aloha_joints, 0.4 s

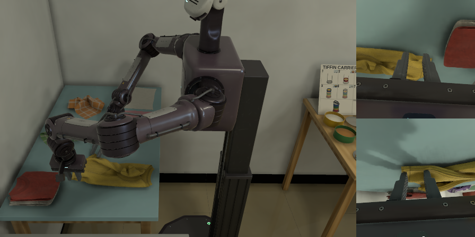R joints 70 48 -117 97 -6 -5 70, 508 -89 885, 39 58 -71, -83 56 0, 28. L joints 99 40 -118 89 -57 17 47, 528 173 996, -2 -26 -97, 100 -6 0, 24. Torso joints 848. Base. Camera 205 1037 1868, -4 -82 -57, -100 2 4
[1.723, 0.705, -2.052, 1.551, -0.999, 0.302, 0.819, 0.22, 1.230, 0.843, -2.037, 1.685, -0.101, -0.085, 1.224, 0.26, 0.848, 0.000, 0.000, 0.000]

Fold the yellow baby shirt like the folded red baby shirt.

[1.723, 0.705, -2.052, 1.552, -0.998, 0.302, 0.819, 0.22, 1.211, 0.831, -2.037, 1.663, -0.087, -0.080, 1.214, 0.26, 0.848, 0.000, 0.000, 0.000]
